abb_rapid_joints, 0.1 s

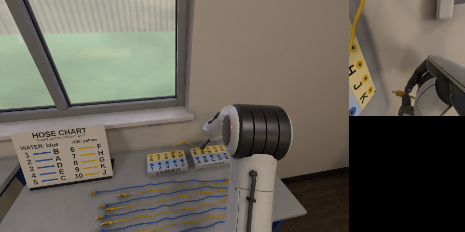R joints 16 23 110 -128 24 69, 708 -292 148, 13 -73 -67, 99 14 4, 0, tips 24 52 155, 26 79 157, 10 64 89, -14 60 80, -31 60 72. Torso joints 469. Base. Camera 29 140 775, 82 -15 -56, -18 -98 0
MoveAbsJ [15.7,23.5,109.9,-128.3,23.7,68.8], vmax, fine, tool0;
g_MoveTo 0.0;
Set_thumb [24.1,52.4,155.1];
Set_index [25.8,79.4,157.1];
Set_middle [9.5,64.1,89.3];
Set_ring [-14.1,60.4,79.5];
Set_little [-31.0,59.5,72.1];
Set_torso [468.6];
Set_base [0.0,0.0,0.0];

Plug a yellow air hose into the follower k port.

MoveAbsJ [14.6,26.3,110.7,-133.9,28.8,70.1], vmax, fine, tool0;
g_MoveTo 0.1;
Set_thumb [27.1,74.0,142.9];
Set_index [29.6,59.4,144.7];
Set_middle [9.5,64.2,89.3];
Set_ring [-14.4,60.8,79.4];
Set_little [-30.4,59.5,71.9];
Set_base [0.0,-0.1,0.0];
